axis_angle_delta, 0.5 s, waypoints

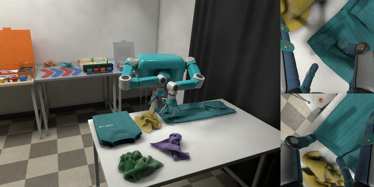R 326 -69 875, 0 0 -100, 98 21 0, 60, tips 0 -36 123, 92 0 112, 0 37 123, -96 0 109. L 488 -27 873, 0 0 -100, -98 -19 1, 60, tips 0 37 123, 92 0 112, 0 -37 123, -90 0 114. Base. Camera 1827 -519 1615, -91 17 -39, 17 98 3

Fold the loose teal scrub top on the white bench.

right position: 0.0 0.1 -1.4; rotation: 0.27 -0.24 0.93 0.1; gripper: 6.0; index: 0.4 0.0 -0.4; middle: 0.0 0.0 0.0; ring: 0.0 0.0 0.0
left position: 0.2 -1.3 -1.4; rotation: -0.60 -0.75 0.29 0.3; thumb: 0.0 0.1 0.0; index: 0.4 0.0 -0.4; middle: 0.0 0.0 0.0; ring: -0.4 0.0 -0.4
base: 0.0 0.0 0.0
